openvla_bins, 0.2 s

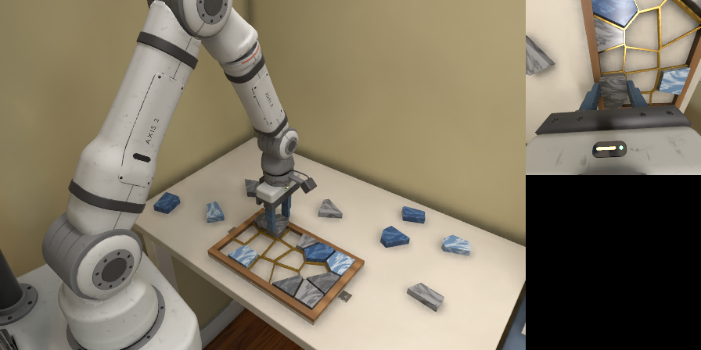R 39 108 1024, 3 82 57, -61 47 -64, 48. Camera 729, -3 -82 -57

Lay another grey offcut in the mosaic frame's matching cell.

128 132 131 128 128 128 90
